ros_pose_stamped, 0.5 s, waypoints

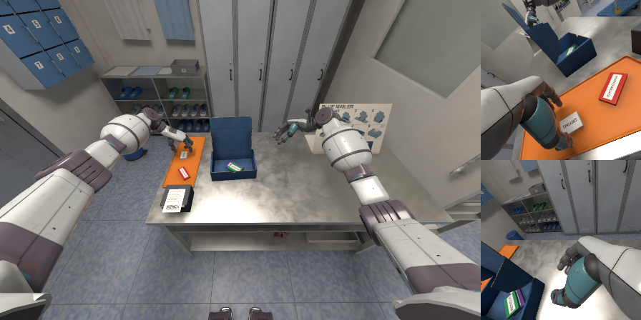R 801 -210 963, -25 70 -67, 96 8 -27, 46, tips 21 24 153, 30 91 155, 6 91 154. L 826 350 855, 7 0 -100, -9 100 0, 56, tips 21 -14 155, 28 -106 157, 5 -75 143. Base. Head 0 48. Camera 126 0 1533, 67 0 -74, 0 -100 0
right_pose: {position: {x: 0.8008, y: -0.2096, z: 0.9631}, orientation: {x: -0.655, y: -0.639, z: -0.168, w: 0.366}}
right_gripper: {position: 0.0464}
right_thumb: {thumb_x: 0.0214, thumb_y: 0.0244, thumb_z: 0.1534}
right_index: {index_x: 0.0304, index_y: 0.0912, index_z: 0.1549}
right_middle: {middle_x: 0.0056, middle_y: 0.0913, middle_z: 0.1542}
left_pose: {position: {x: 0.8257, y: 0.3499, z: 0.8545}, orientation: {x: -0.043, y: 0.998, z: 0.001, w: 0.035}}
left_gripper: {position: 0.0560}
left_thumb: {thumb_x: 0.0208, thumb_y: -0.0137, thumb_z: 0.1550}
left_index: {index_x: 0.0276, index_y: -0.1056, index_z: 0.1566}
left_middle: {middle_x: 0.0053, middle_y: -0.0746, middle_z: 0.1429}
base: {forward: 0.0000, left: 0.0000, turn_left: 0.000}
head: {pan: -0.001, tilt: 0.835}

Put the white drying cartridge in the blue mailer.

right_pose: {position: {x: 0.8008, y: -0.2095, z: 0.9629}, orientation: {x: -0.655, y: -0.639, z: -0.168, w: 0.366}}
right_gripper: {position: 0.0465}
right_thumb: {thumb_x: 0.0212, thumb_y: 0.0247, thumb_z: 0.1533}
right_index: {index_x: 0.0304, index_y: 0.0905, index_z: 0.1547}
right_middle: {middle_x: 0.0056, middle_y: 0.0912, middle_z: 0.1545}
left_pose: {position: {x: 0.8257, y: 0.3499, z: 0.8546}, orientation: {x: -0.043, y: 0.998, z: 0.001, w: 0.035}}
left_gripper: {position: 0.0848}
left_thumb: {thumb_x: 0.0218, thumb_y: 0.0133, thumb_z: 0.1520}
left_index: {index_x: 0.0221, index_y: -0.1299, index_z: 0.1529}
left_middle: {middle_x: 0.0082, middle_y: -0.0539, middle_z: 0.0928}
head: {pan: 0.001, tilt: 0.835}
